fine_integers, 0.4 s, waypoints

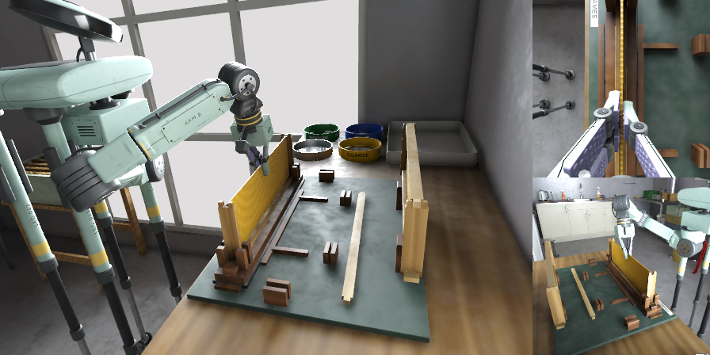R 613 -14 169, 1 31 -95, 100 -1 1, 2. Base. Camera 913 -787 514, -32 85 -41, 94 31 -10
61324,-1417,16930,-20655,-20459,-3328,180,0,0,0

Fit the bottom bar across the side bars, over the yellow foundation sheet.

61324,-1417,16630,-20656,-20460,-3333,2800,-1,-15,0
